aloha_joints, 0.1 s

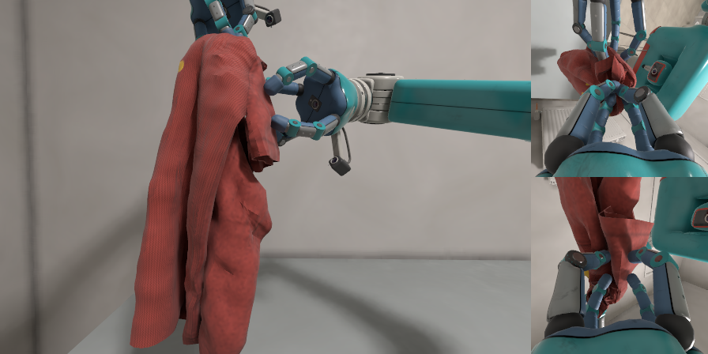R joints 79 30 -50 66 -30 84 63, 438 16 391, -59 78 -21, -65 -30 70, 34, tips 0 -24 123, 23 0 123, 0 24 123, -24 0 122. L joints 126 26 -116 36 -6 114 -66, 454 57 470, -49 -28 -82, -15 -91 40, 0, tips 0 2 122, 7 0 125, 0 -11 124, -8 0 124. Torso joints 463. Base. Head 3 2. Camera 168 5 326, 100 5 -4, 5 -100 0
[2.204, 0.446, -2.017, 0.636, -0.105, 1.997, -1.143, 0.00, 0.000, 0.002, 0.122, 0.007, 0.000, 0.125, 0.000, -0.011, 0.124, -0.008, 0.000, 0.124, 1.384, 0.525, -0.870, 1.149, -0.518, 1.469, 1.097, 0.27, 0.000, -0.024, 0.123, 0.023, 0.000, 0.123, 0.000, 0.024, 0.123, -0.024, 0.000, 0.122, 0.463, 0.000, 0.000, 0.000, 0.052, 0.036]

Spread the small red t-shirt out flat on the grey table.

[2.203, 0.445, -2.017, 0.634, -0.105, 1.999, -1.145, 0.00, 0.000, -0.024, 0.100, -0.033, 0.000, 0.085, 0.000, 0.028, 0.089, 0.031, 0.000, 0.087, 1.384, 0.526, -0.870, 1.149, -0.518, 1.469, 1.096, 0.22, 0.000, -0.020, 0.123, 0.019, 0.000, 0.123, 0.000, 0.021, 0.123, -0.021, 0.000, 0.123, 0.463, 0.000, 0.000, 0.000, 0.051, 0.038]
